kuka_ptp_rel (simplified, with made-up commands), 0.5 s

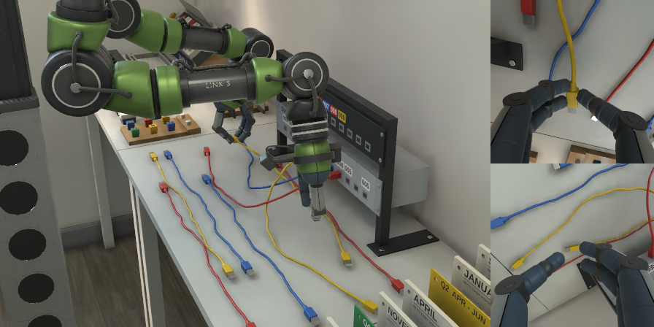R joints 13 -19 110 -23 -88 -84, 354 -288 952, 17 25 -95, 26 92 29, 18, tips 0 -18 146, 12 17 147, -12 17 147. L joints 2 3 73 -2 -110 6, 410 249 860, 9 11 -99, -99 -10 -10, 7, tips 0 13 144, 12 -10 146, -12 -12 146. Torso joints 840. Base. Camera -118 -1195 1527, 32 84 -43, 93 -37 -3

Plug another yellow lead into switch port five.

R: GRIP(18.0)
L: PTP_REL {A1 -7.73, A2 -5.67, A3 10.88, A4 -7.15, A5 -0.91, A6 -12.48}
L: GRIP(0.0)
